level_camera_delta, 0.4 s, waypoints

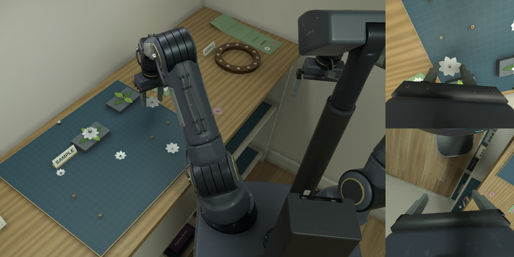R 426 820 936, 0 100 0, -100 0 8, 110. L -80 991 1059, 0 100 0, -85 0 -53, 52. Base. Camera 1930, 5 73 68, 100 -6 0

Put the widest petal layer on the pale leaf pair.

R500500500 L423501548500498500497 B500500500
